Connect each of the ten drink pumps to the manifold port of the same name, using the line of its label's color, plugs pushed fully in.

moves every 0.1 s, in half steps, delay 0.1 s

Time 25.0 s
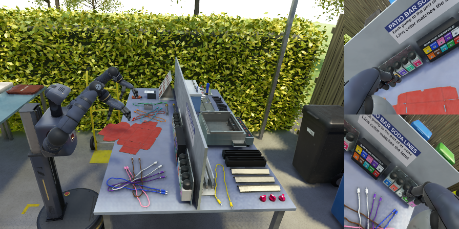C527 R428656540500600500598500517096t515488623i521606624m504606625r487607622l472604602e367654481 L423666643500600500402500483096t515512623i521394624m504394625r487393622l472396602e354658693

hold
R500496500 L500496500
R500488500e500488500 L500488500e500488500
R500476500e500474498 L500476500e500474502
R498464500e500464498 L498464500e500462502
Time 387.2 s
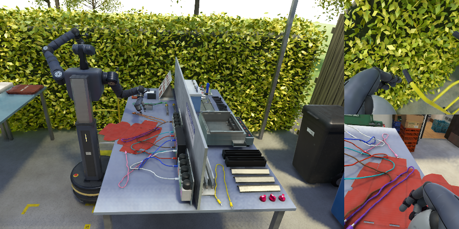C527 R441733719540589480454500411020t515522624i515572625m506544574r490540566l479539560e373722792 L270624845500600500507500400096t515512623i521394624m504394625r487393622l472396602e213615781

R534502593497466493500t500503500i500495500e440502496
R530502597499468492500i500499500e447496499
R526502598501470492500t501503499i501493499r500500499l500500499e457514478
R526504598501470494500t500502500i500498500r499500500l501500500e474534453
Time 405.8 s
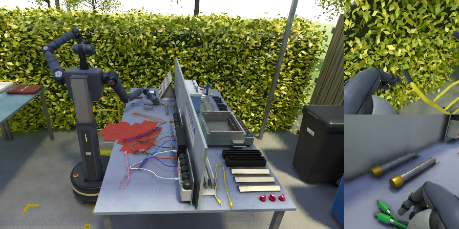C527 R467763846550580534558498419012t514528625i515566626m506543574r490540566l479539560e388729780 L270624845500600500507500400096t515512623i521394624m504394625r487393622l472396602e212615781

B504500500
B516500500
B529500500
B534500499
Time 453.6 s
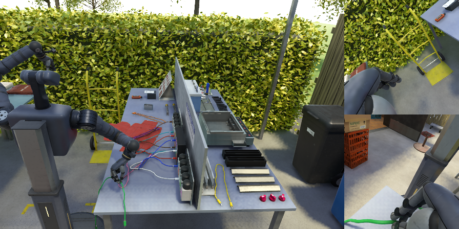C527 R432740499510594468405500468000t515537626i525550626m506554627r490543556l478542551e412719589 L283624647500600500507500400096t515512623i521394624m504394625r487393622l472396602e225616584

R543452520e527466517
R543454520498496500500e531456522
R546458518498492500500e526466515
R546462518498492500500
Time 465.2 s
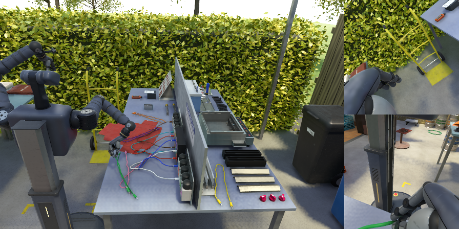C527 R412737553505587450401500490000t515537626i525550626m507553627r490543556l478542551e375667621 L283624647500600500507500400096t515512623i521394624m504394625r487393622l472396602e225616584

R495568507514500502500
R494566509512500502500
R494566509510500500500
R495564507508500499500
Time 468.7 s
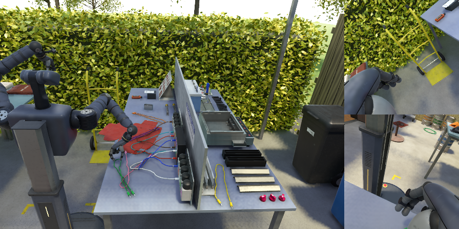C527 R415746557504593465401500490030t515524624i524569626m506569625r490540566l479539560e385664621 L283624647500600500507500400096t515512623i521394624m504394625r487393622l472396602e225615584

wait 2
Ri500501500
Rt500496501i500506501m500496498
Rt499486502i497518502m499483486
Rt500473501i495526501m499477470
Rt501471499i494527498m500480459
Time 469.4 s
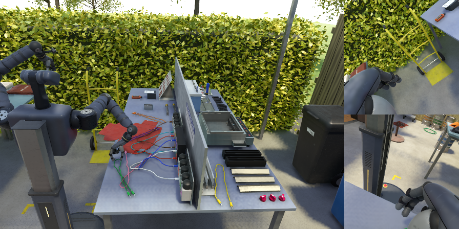C527 R415746557504593464401500490035t515520625i523576627m506563622r490540566l479539560e384664621 L283624647500600500507500400096t515512623i521394624m504394625r487393622l472396602e225615584

Rt500477497i494520496m501492467
Rt500488497m501499481
Rm500499491
hold
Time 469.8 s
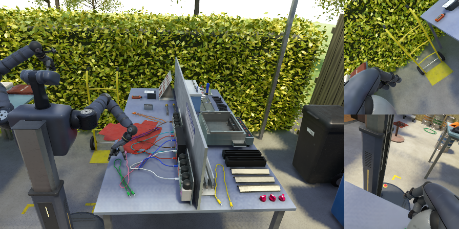C527 R415746557504593464401500490069t515490624i516604624m506545579r490540566l479539560e384664621 L283624647500600500507500400096t515512623i521394624m504394625r487393622l472396602e225615584

hold
R514502476496492499500t500508501i499496501m500500499
R527502450492484499500t500516501i499488501
R536504433490482498500t500515501i500488501
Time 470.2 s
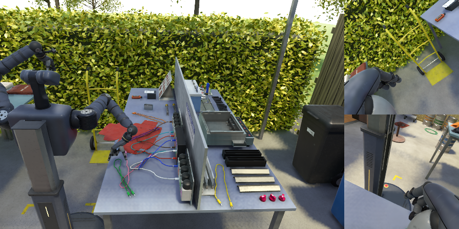C527 R416746555505593463401500487068t515490624i515603624m506543575r490540566l479539560e385665621 L283624647500600500507500400096t515512623i521394624m504394625r487393622l472396602e225615584

R540506422490482498500t500512500i500491500e536542494
R543504418490482496500t500512500i500491500
R542504420492482497500t500514500i500489500
R540506420492480497500t500513500i500490500
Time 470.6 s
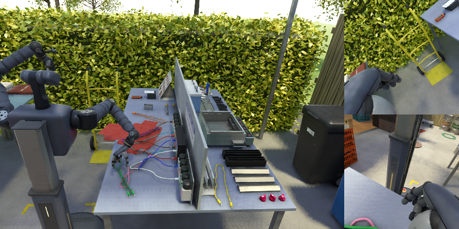C527 R425747539512590458403500474044t515507624i515590626m506544574r490540566l479539560e393675619 L283624647500600500507500400096t515512623i521394624m504394625r487393622l472396602e225616584

R538510421492480497500t500510500i500490500
R532520433490484496500t500508500i500488500e532546479
R526532444489486496500t500508500i500488500
R523538451487484494500t500499499i500496499
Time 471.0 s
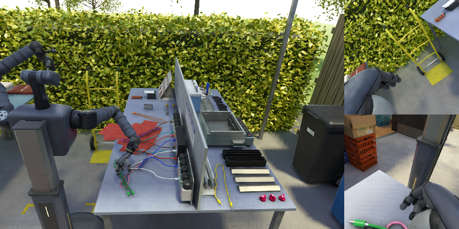C527 R434749522520587455408500461023t515521625i515576626m506543574r490540566l479539560e401686615 L283624647500600500507500400096t515512623i521394624m504394625r487393622l472396602e225616584

R518540452485484493500t501507498i501490498m500500499r500500499l500500499
R516538456487486494500t500503500i500495500m501500500r500500501l500500501
R515532462489488494500t500502500i500496500m501500500r500500501l500500501
R510520477495492495500t500501501m500500501r500500501
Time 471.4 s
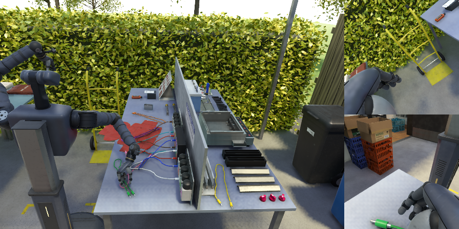C527 R439758511529581449413500450012t515527623i516565625m506543574r490540566l479539559e401699610 L283624647500600500507500400096t515512623i521394624m504394625r487393622l472396602e225616584

R503506492t500503500i500495499m499500500r500500499l500500499
Rt501511498i502489497m499500497r500500497l500500497
Rt500502500i500499500m500501500r500500499l500500499
Rt499498500i499504501m500500501r500500501
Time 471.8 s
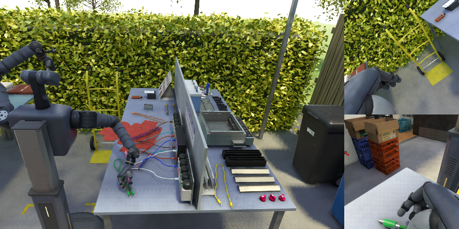C527 R441760508533579448415501447006t515531624i516561624m506543574r490540565l479539559e400702608 L283624647500600500507500400096t515512623i521394624m504394625r487393622l472396602e225616584

Rt499495501
hold
hold
hold
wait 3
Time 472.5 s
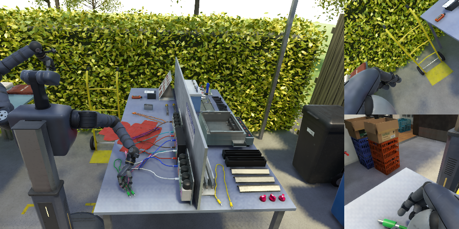C527 R441760508533579448415501447010t515529624i515564625m506543575r490540566l478539559e400702608 L283624647500600500507500400096t515512623i521394624m504394625r487393622l472396602e225616584

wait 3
Re487514494
Re459544481
Re439566467
Re437572456
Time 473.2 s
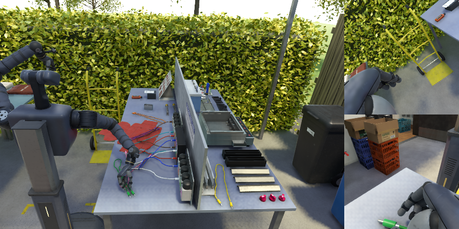C527 R441760508532579448415500448010t515529624i515564625m506543575r490540566l478539559e396706606 L283624647500600500507500400096t515512623i521394624m504394625r487393622l472396602e225615584

Re442570447
Re446566440
Re451562433
Re456556427
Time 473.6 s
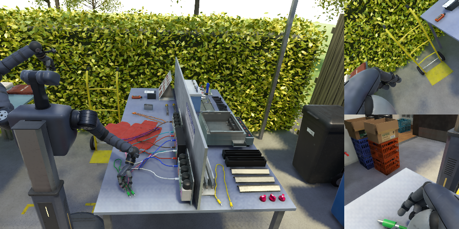C527 R441760508532579448415500448010t515529624i515564625m506543575r490540566l478539559e383722595 L283624647500600500507500400096t515512623i521394624m504394625r487393622l472396602e225616584

Re461552422
Re467548419
Re472542416
Re479536411
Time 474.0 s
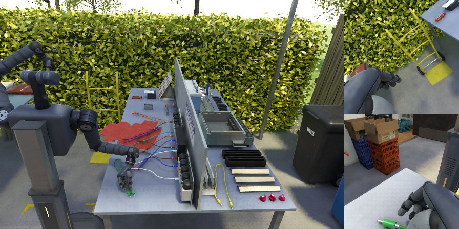C527 R441760508532579448415500448010t515529624i515564625m506543575r490540566l478539559e374733578 L283624647500600500507500400096t515512623i521394624m504394625r487393622l472396602e225616584

R502500498e485532410
Re491524423
R500500500
hold
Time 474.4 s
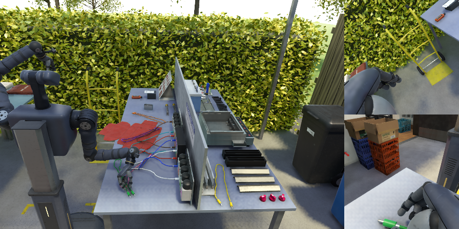C527 R441760508532579448415500447010t515529624i515564625m506543575r490540566l478539559e370740559 L283624647500600500507500400096t515512623i521394624m504394625r487393622l472396602e225616584

hold
hold
hold
Re502494521
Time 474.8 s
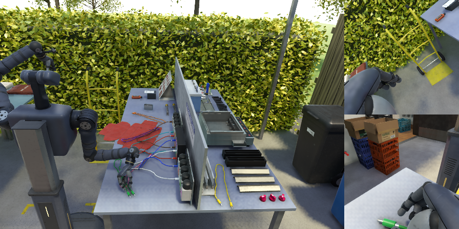C527 R441760508533579448415500447010t515529624i515564625m506543575r490540566l478539559e370741558 L283624647500600500507500400096t515512623i521394624m504394625r487393622l472396602e225616584

Re506484556
Re512474581
Re519468587
Re524462585
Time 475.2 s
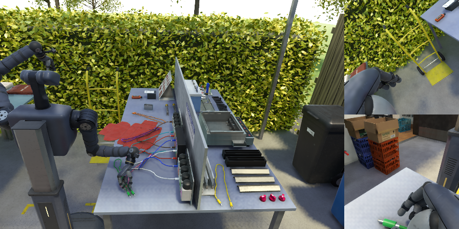C527 R441760508533579448415501447010t515529624i515564625m506543575r490540566l478539559e372737569 L283624647500600500507500400096t515512623i521394624m504394625r487393622l472396602e225616584

Re528456582
Re533452577
Re540448572
Re545444569
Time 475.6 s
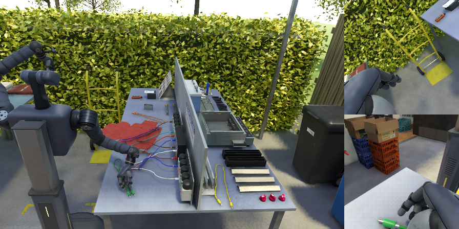C527 R441760508533579448415501447010t515529624i515564625m506543575r490540566l478539559e378728587 L283624647500600500507500400096t515512623i521394624m504394625r487393622l472396602e225616584

Re548440561
Re553436556
Re557434548
Re560434541
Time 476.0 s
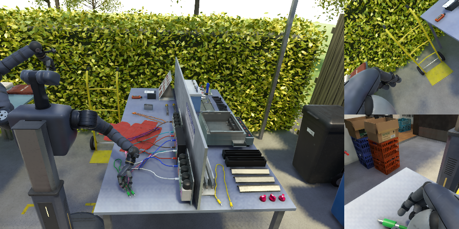C527 R441760508533579448415501447010t515529624i515564625m506543575r490540566l478539559e389714601 L283624647500600500507500400096t515512623i521394624m504394625r487393622l472396602e225615584

Re560436531
R492512497498498500500e532464516
R485524495498496500500
R489526496
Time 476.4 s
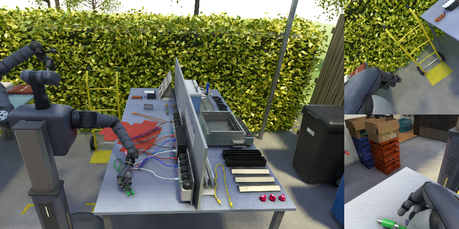C527 R440762507533579448416500446010t515529624i515564625m506543575r490540566l478539559e400702608 L283624647500600500507500400096t515512623i521394624m504394625r487393622l472396602e225616584

R494524497
R496520497
R493514495
R487508492e502500498
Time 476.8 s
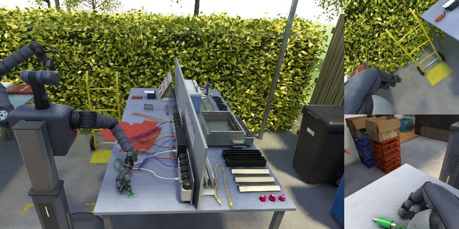C527 R438767507534579448416500446010t515529624i515564625m506543575r490540566l478539559e398705607 L283624647500600500507500400096t515512623i521394624m504394625r487393622l472396602e225616584

R482502489e510492502
R485500491e508492503
hold
hold
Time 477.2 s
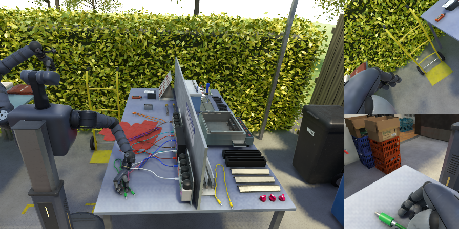C527 R435768505534579448416500446010t515529624i515564625m506543575r490540566l478539559e399704607 L283624647500600500507500400096t515512623i521394624m504394625r487393622l472396602e225616584

hold
R504502501500508500500
R506502501500514500500e510510492
R508502501500520498500e508518487
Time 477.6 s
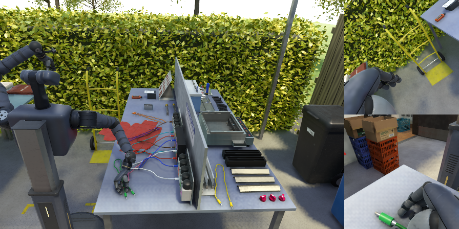C527 R436768505532579447414500449009t515529624i515564625m506543575r490540566l478539559e400704607 L283624647500600500507500400096t515512623i521394624m504394625r487393622l472396602e225616584

R512502502501524496500i500501500e521512485
R511502498502520498500t499500501
R512504492502512498500
R509504485
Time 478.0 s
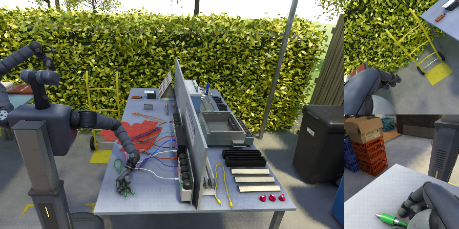C527 R437768505525579443407502462009t515529624i515564625m506543575r490540566l478539559e404706604 L283624647500600500507500400096t515512623i521394624m504394625r487393622l472396602e225615584

R507504483500502500500t500499500
hold
R503504494
Rt499498500i499502501
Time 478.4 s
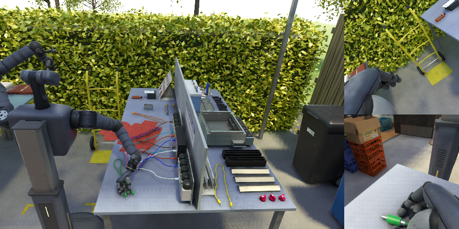C527 R438768502524578443407502464009t516530625i515564625m506543575r490540566l478539559e407708602 L282624647500600500507500400096t515512623i521394624m504394625r487393622l472396602e225616584

hold
Rt499504500i499498501
Ri500496500
Rt500506500i501495500
Rt500505500i501493500
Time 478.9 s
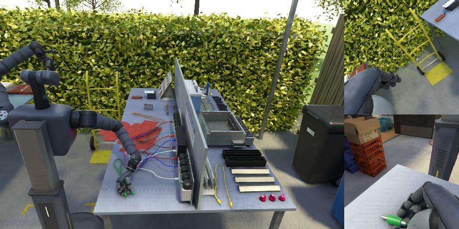C527 R438768502524578443407502464006t515531625i515563626m506543574r490540566l478539559e407708602 L282624647500600500507500400096t515512623i521394624m504394625r487393622l472396602e225616584

Rt500505500
Rt500507497i501493497m500500499r500500499
Rt501520492i503481491m500500497r500500497l500500498
Rt504532484i506470483l501500497
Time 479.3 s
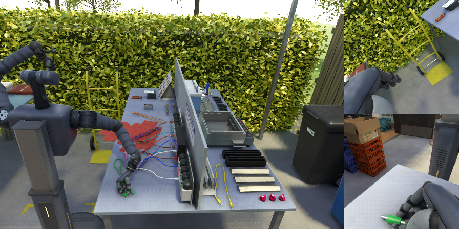C527 R438768502524578443407502464002t515534625i516559626m506543574r490540566l478539559e407708602 L282624647500600500507500400096t515512623i521394624m504394625r487393622l472396602e225616584

Rt503534483i506469483m500500497r500500497
Rm500500497r500500497l501501497
Rt503533484m500500497r500500497
Ri506469483m500500497r500500497l500501498
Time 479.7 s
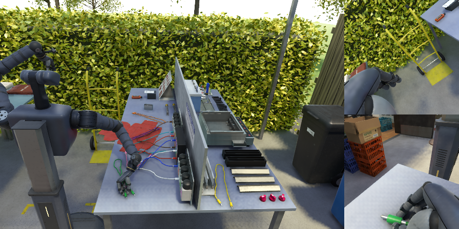C527 R439768502524578443407502464000t516536624i516558625m506544571r490540562l479539556e407708602 L283624647500600500507500400096t515512623i521394624m504394625r487393622l472396602e225616584

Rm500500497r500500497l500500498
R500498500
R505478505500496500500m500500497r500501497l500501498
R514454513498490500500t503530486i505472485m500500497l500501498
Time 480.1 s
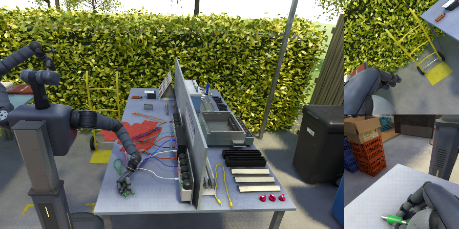C527 R439767502524578443407502464000t515536624i516558625m506544567r490540559l479540553e407708602 L283624647500600500507500400096t515512623i521394624m504394625r487393622l472396602e225616584

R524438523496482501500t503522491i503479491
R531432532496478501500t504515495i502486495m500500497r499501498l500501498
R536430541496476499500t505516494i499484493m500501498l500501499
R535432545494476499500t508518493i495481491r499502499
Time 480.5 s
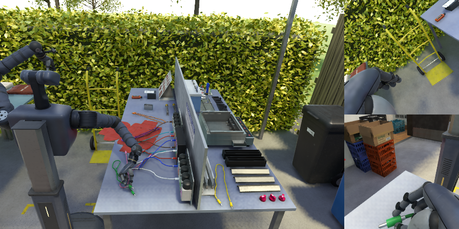C527 R445753508532577445413501451000t511537623i522557625m506544564r490541556l478542551e403702607 L283624647500600500507500400096t515512623i521394624m504394625r487393622l472396602e225615584

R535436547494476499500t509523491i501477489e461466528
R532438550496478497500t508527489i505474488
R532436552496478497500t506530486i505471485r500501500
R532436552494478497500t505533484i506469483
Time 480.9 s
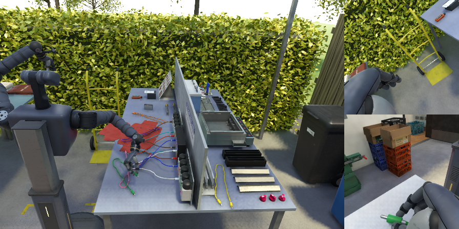C527 R452740518541575449422500438001t516535624i516558625m506545563r490542556l478542550e394694613 L283624647500600500507500400096t515512623i521394624m504394625r487393622l472396602e225616584

R532438552497478495500
R531440554497478495500e463468514
R532446558496476497500
R531454564498474498500e462470510
